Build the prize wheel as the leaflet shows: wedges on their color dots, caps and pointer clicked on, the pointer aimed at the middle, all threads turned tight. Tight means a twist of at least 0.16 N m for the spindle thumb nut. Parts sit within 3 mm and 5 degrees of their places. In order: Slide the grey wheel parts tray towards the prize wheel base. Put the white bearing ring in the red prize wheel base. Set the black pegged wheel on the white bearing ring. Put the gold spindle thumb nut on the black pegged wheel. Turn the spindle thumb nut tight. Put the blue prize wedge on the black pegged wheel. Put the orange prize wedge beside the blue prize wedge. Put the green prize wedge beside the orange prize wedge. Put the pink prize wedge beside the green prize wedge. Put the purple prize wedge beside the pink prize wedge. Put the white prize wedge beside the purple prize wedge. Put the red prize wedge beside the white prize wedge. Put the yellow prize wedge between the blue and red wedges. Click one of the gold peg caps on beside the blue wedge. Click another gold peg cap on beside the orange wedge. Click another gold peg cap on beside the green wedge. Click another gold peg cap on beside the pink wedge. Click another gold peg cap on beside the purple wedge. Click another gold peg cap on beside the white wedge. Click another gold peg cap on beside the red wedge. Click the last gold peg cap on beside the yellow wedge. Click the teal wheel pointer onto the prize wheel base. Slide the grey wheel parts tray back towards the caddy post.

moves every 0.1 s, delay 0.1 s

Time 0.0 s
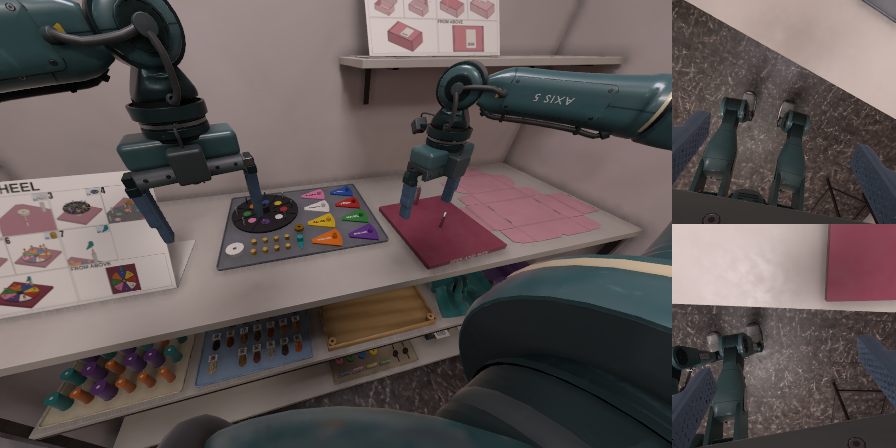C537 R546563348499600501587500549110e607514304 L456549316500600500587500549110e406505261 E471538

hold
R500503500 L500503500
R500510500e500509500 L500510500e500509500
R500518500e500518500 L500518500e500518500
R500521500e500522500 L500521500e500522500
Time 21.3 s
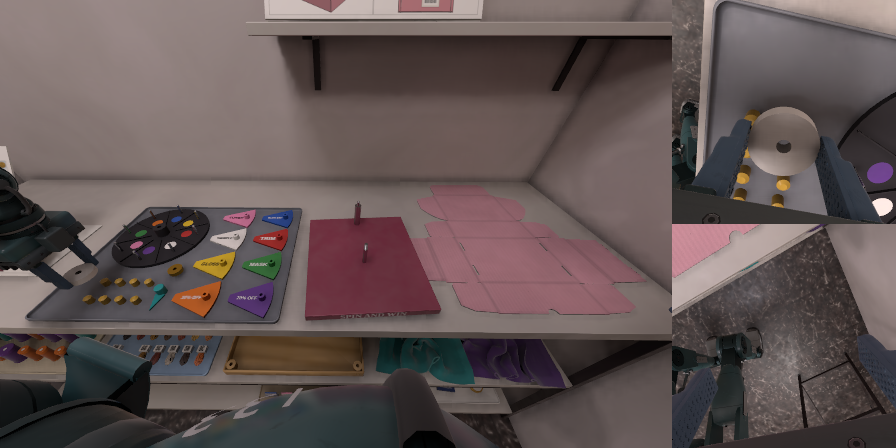C540 R617562280500600501596500473110e629513206 L367595325501600499505501600051e369544251 E516540

L567487507499505500500e501497521
L568489507499505499500
L568491507500505499500
L568492507500505499500
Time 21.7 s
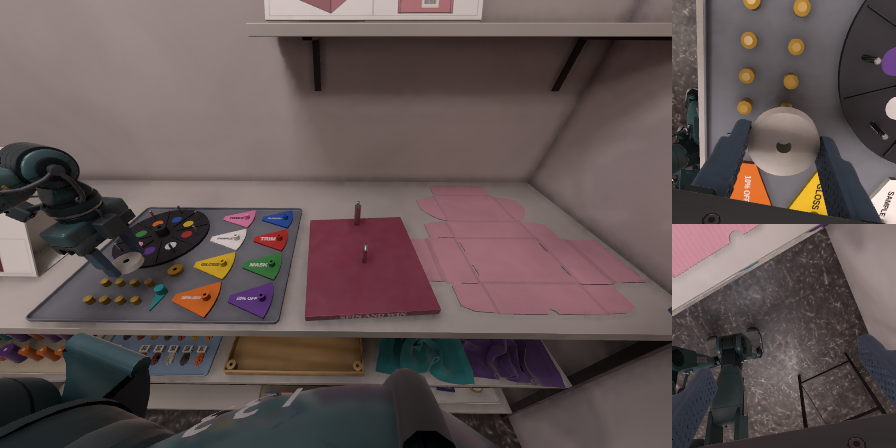C540 R617562280500600501596500473110e629513206 L394589328500600499512501599051e369543258 E516540

L569493507500505499500
L569494507500505499500
L569495507500505500500
L568495507499505500500
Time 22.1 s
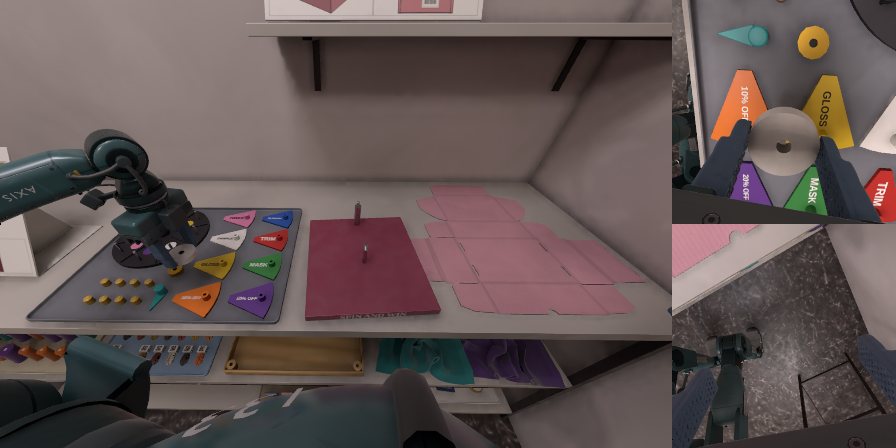C540 R617562280500600501596500473110e629513206 L423586331500600499519501598051e373538276 E516540

L568495507499505499500
L568497507500505499500e536483551
L568497507500505499500
L568497507500505500500
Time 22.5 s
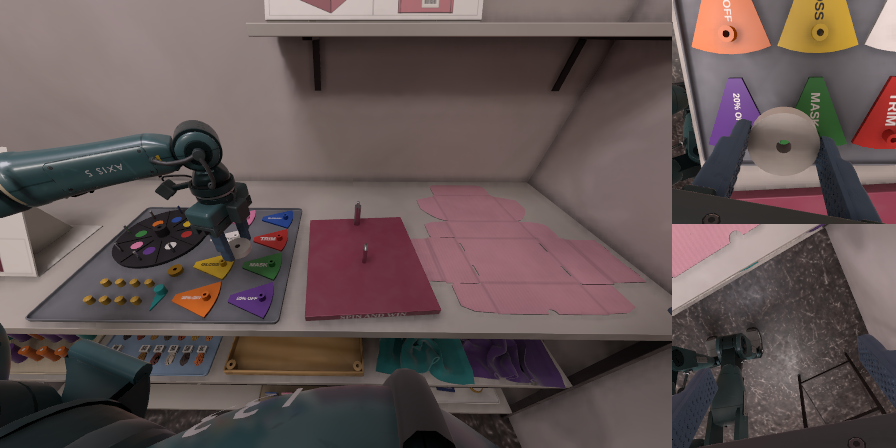C540 R617562280500600501596500473110e629513206 L452584334500600498526502596051e386532298 E516540

L569499507500505499500
L568500507500505499500
L568500507500505499500e559491531
L566501507501505500500
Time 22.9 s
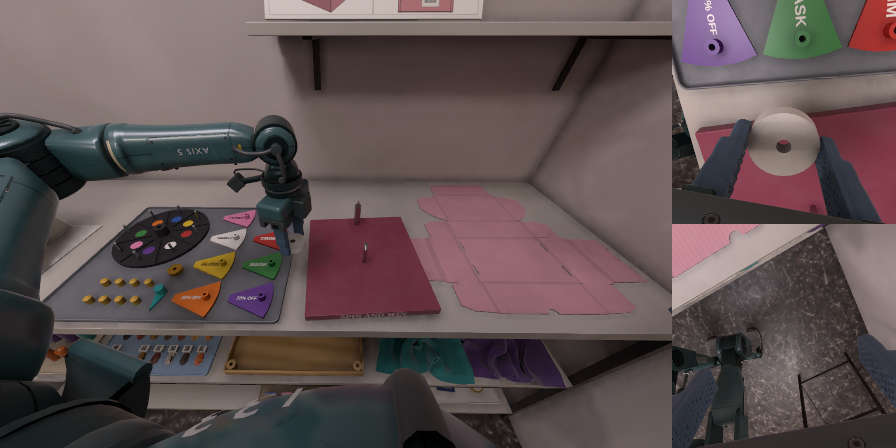C540 R617562280500600501596500473110e629513206 L480584336500600498533502594051e408527317 E516540

L560501508501504500500
L553502507500504499500
L543502506500503499500
L533503504501503499500
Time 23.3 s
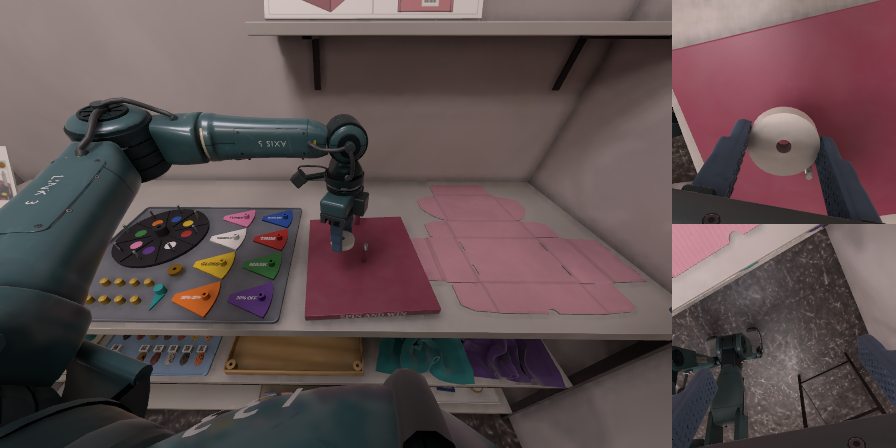C540 R617562280500600501596500473110e629513206 L506584339499600498539502592051e433525325 E516540

L523503503
L514503502
L506501502500500500500
L501500501
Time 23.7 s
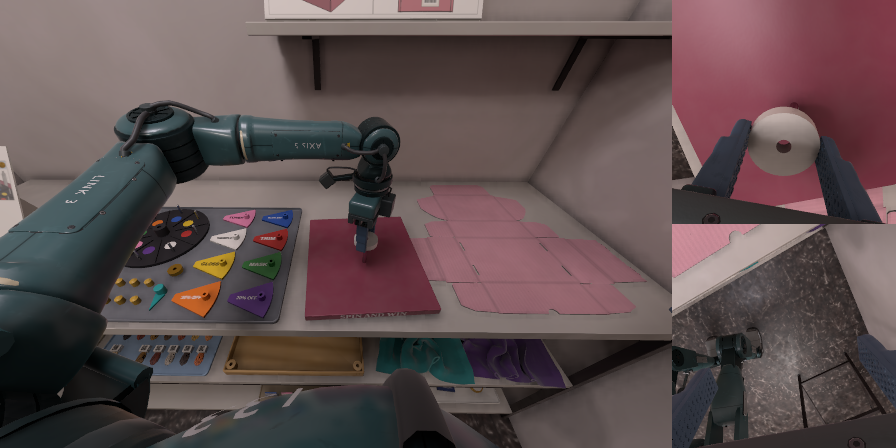C540 R617562280500600501596500473110e629513206 L517585340500600498541501591051e443526327 E516540

hold
hold
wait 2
L500501502
L500503504
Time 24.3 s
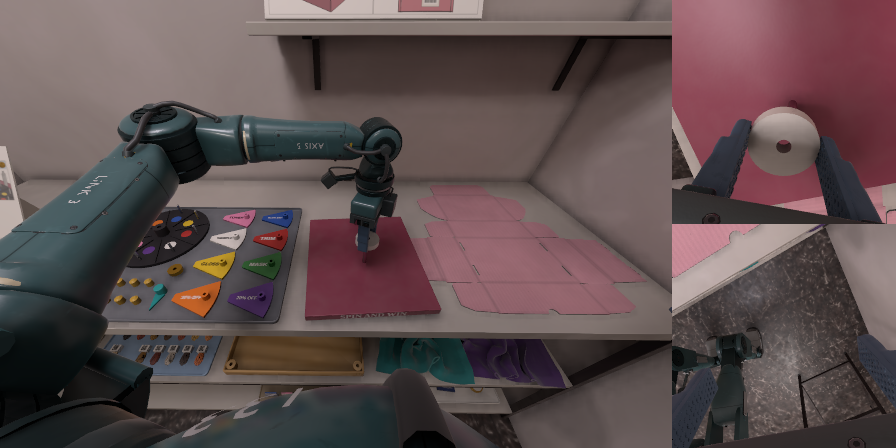C540 R617562280500600501596500473110e629513206 L517585340500600498541502591051e443527327 E516540

L500504504500500499500
L500504504501500499500
L499504504501500499500
L500505503
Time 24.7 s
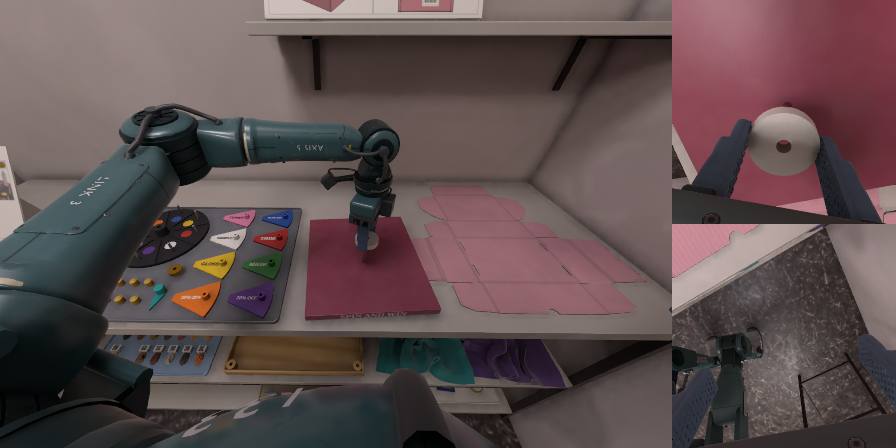C540 R617562280500600501596500473110e629513206 L517587342501600499541501591051e443527327 E516540

L500505502
L501506500
L500506500
L500506500
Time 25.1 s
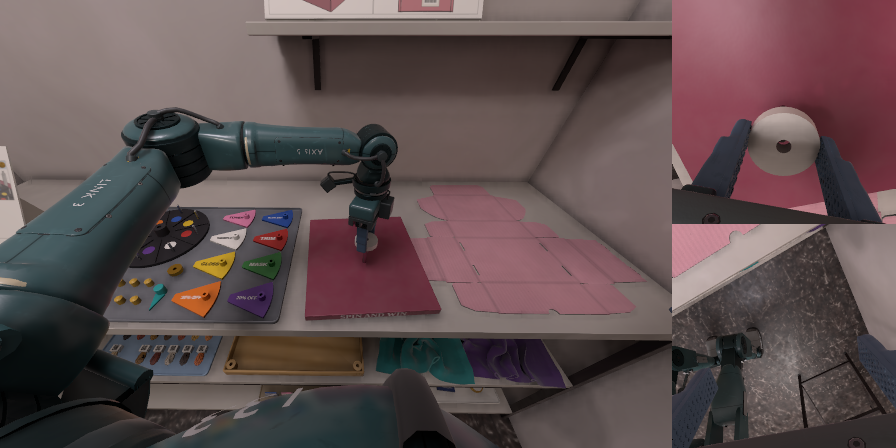C540 R617562280500600501596500473110e629513206 L517589343501600499541500591051e443529327 E516540

L500506500
L500506500
L500505500
L500505500
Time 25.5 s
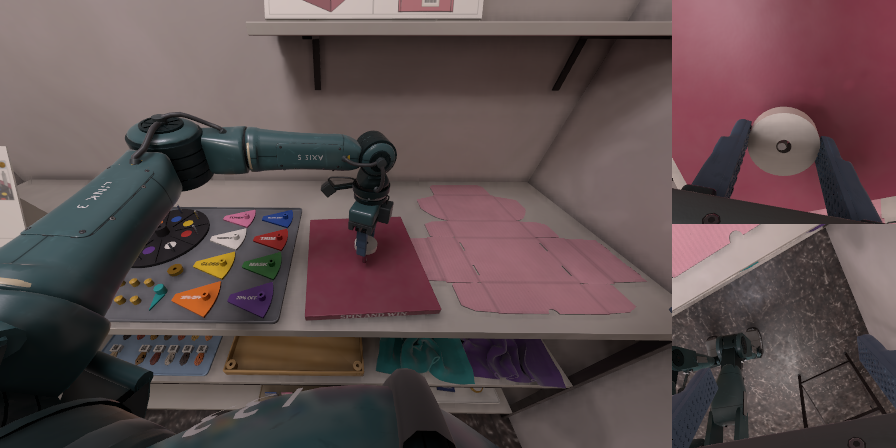C540 R617562280500600501596500473110e629513206 L517592343501600499541500591051e443530327 E516540

L500506500
L500506500
L500500500
hold
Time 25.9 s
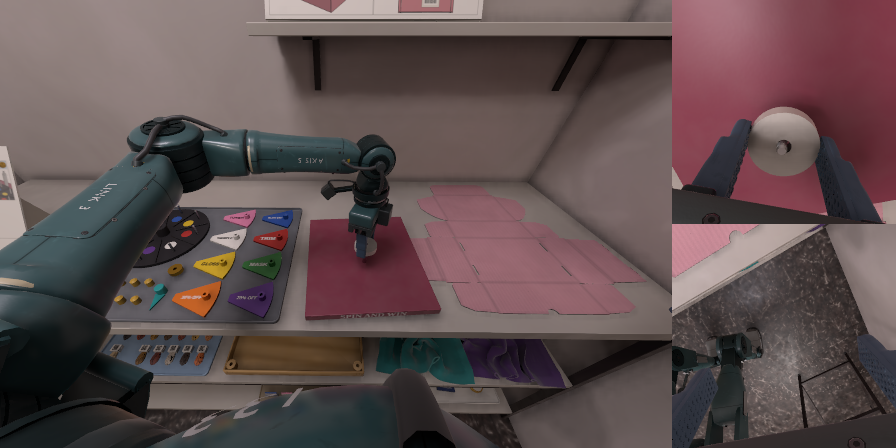C540 R617562280500600501596500473110e629513206 L517593343502600499541500591051e443531327 E516540

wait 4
L500500500
L500501500
L500502500
hold
L500502499
hold
